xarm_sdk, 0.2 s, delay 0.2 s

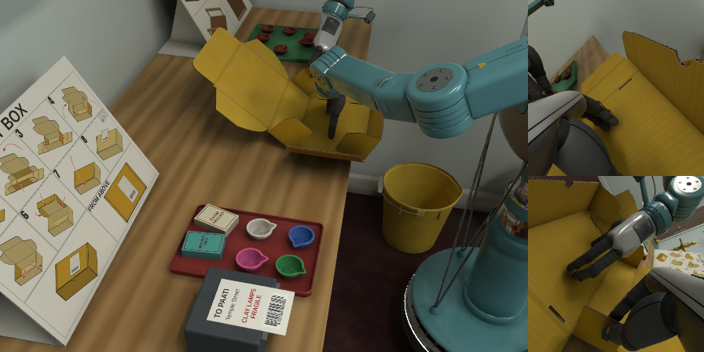R 577 -120 80, 33 0 -94, 7 100 2, 0, tips 14 41 124, 17 53 126, 6 44 65. L 509 0 16, 1 -1 -100, -7 100 -1, 86, tips 16 3 124, 21 -96 125, 4 -99 125. Base. Camera 443 1048 700, 17 -75 -64, -98 -22 0
right.set_servo_cartesian([577.2, -119.7, 80.0, 178.7, 19.5, 175.5])
right.set_gripper_position(0)
right.move_thumb(13.8, 40.6, 124.2)
right.move_index(17.2, 53.1, 125.8)
right.move_middle(6.3, 43.8, 64.8)
left.set_servo_cartesian([509.4, -0.2, 16.3, -179.5, 0.7, -175.9])
left.set_gripper_position(757)
left.move_thumb(15.5, 2.9, 124.4)
left.move_index(21.2, -96.5, 125.1)
left.move_middle(4.4, -98.9, 124.8)
base.move(0.0, 0.0, 0.0)

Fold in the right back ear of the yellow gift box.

right.set_servo_cartesian([541.6, -119.6, 65.0, 178.5, 21.3, 175.7])
right.move_thumb(17.1, 53.6, 119.3)
right.move_index(19.2, 38.0, 119.7)
right.move_middle(6.3, 44.8, 62.9)
left.set_servo_cartesian([508.3, 2.2, 6.2, -180.8, 0.3, -175.7])
left.set_gripper_position(783)
left.move_thumb(14.5, 2.8, 124.4)
left.move_index(21.2, -97.5, 125.7)
left.move_middle(2.4, -103.9, 125.8)
base.move(0.0, 0.1, 0.0)
